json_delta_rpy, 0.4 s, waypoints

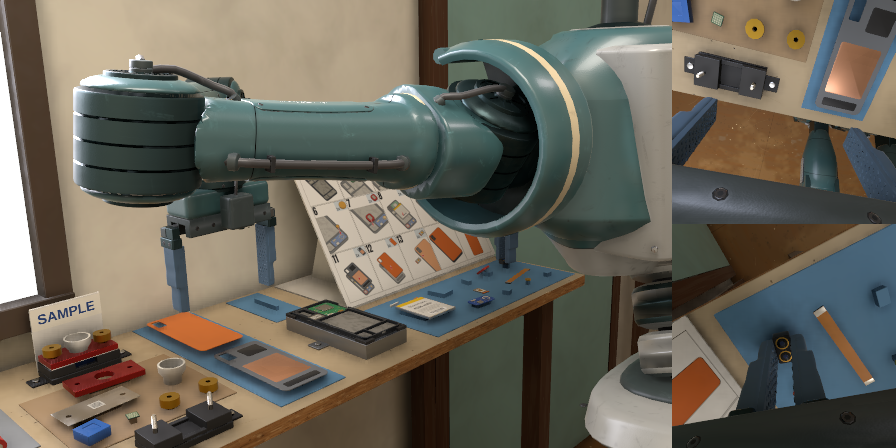R 402 -364 25, 0 0 -100, -97 23 0, 13. L 335 322 154, 0 0 -100, 0 -100 0, 110. Base. Camera -340 779 415, 71 -67 -23, -69 -72 -4

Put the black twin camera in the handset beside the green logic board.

{"right": {"position": {"x": 7.3, "y": 57.1, "z": 36.6}, "rotation": {"roll": -1.2, "pitch": 0.9, "yaw": 13.7}, "grip": 0.11}, "left": {"position": {"x": -0.1, "y": 0.1, "z": -0.1}}, "base": {"forward": 0.1, "left": 0.1, "turn_left": 0.0}}
